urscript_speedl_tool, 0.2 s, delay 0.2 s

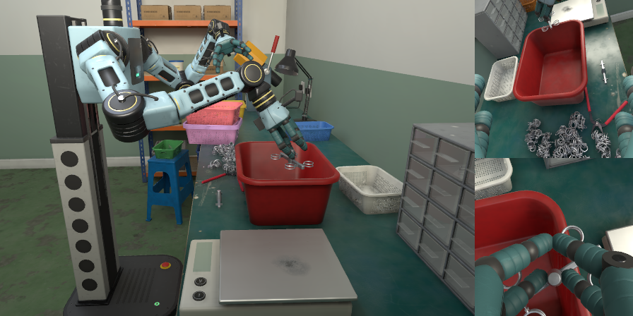R 153 262 861, 57 81 -12, -20 0 -98, 0, tips 19 -7 130, 19 6 130, -19 14 131, -19 -14 131. L -17 64 1342, 27 52 -81, -93 35 -9, 112, tips 19 66 131, 19 -66 131, -19 -66 131, -19 66 131. Camera 487, 0 32 95, 100 0 0

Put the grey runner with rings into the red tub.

speedl(in_tool([-0.084, -0.138, 0.131, 0.08, -0.01, -0.10]), a=5) # right
rq_move(255) # right
set_thumb([0.000, 0.000, 0.000]) # right
set_index([0.000, 0.000, 0.000]) # right
set_middle([0.000, 0.000, 0.000]) # right
set_ring([0.000, 0.000, 0.000]) # right
speedl(in_tool([-0.001, 0.000, -0.001, 0.00, 0.00, 0.00]), a=5) # left
rq_move(0) # left
set_thumb([0.000, 0.000, 0.000]) # left
set_index([0.000, 0.000, 0.000]) # left
set_middle([0.000, 0.000, 0.000]) # left
set_ring([0.000, 0.000, 0.000]) # left
